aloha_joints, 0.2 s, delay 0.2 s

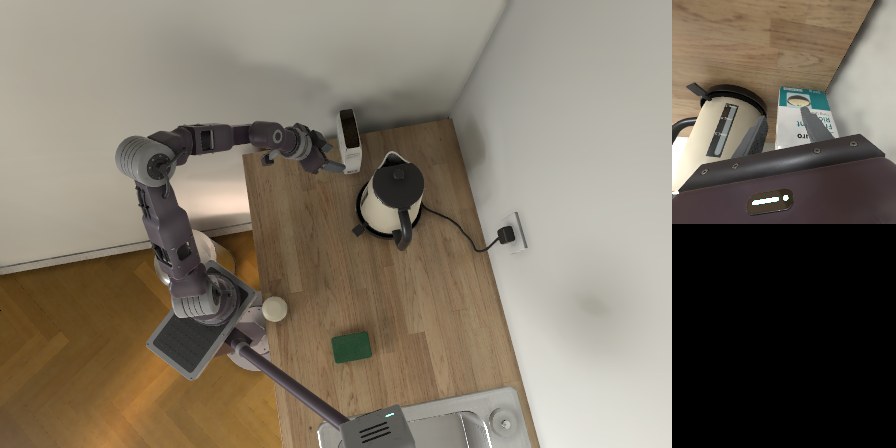R joints -42 34 -40 114 -9 18 43, 568 -40 120, 41 -33 -85, 44 89 -13, 57. Camera 243 -287 1127, 18 14 -97, 57 -82 -1
[-0.737, 0.591, -0.703, 1.990, -0.151, 0.308, 0.751, 0.52]

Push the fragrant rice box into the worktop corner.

[-0.956, 0.897, -0.876, 1.997, 0.047, 0.153, 1.074, 0.44]
